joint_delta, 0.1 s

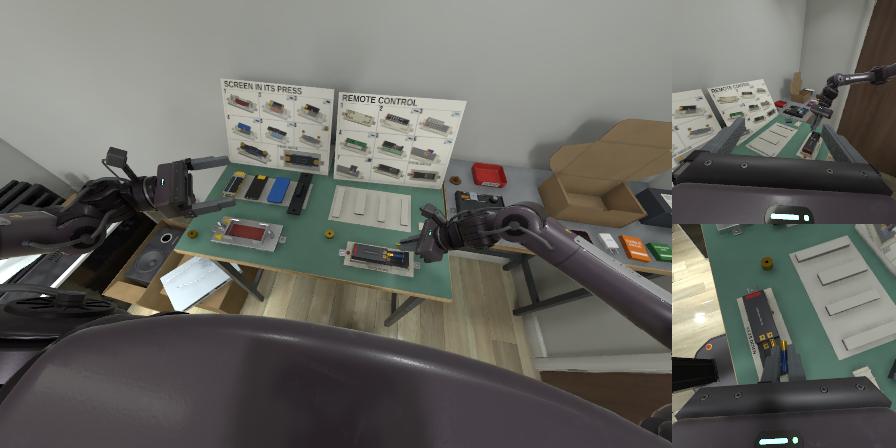R joints 44 58 -62 108 -55 -4 -130, 453 -126 82, 15 55 -82, 96 -27 0, 9. L joints 19 112 -67 117 44 50 -97, 408 305 314, 49 -87 -7, -87 -49 -3, 110. Torso joints 816. Base. Camera 122 14 664, 53 10 -84, 18 -98 0

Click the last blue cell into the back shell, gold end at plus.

R526479483476452554411497
